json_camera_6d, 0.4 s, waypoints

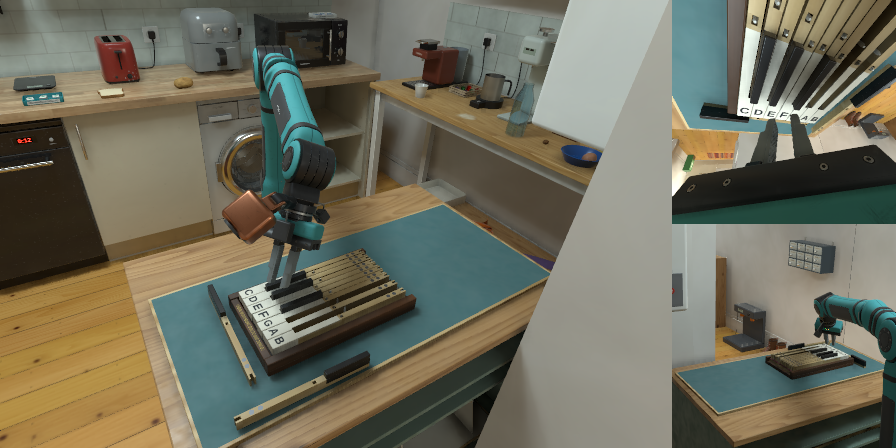R -109 105 787, -26 96 8, 90 27 -33, 19. Camera 1520, 4 -83 -55
{"arm": {"position": [-0.109, 0.105, 0.787], "rotation": [0.341, 0.018, 0.940, 0.903, 0.273, -0.333], "gripper": 0.019}}

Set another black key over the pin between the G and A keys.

{"arm": {"position": [-0.181, 0.106, 0.782], "rotation": [-0.137, -0.018, 0.990, 0.990, -0.037, 0.136], "gripper": 0.019}}
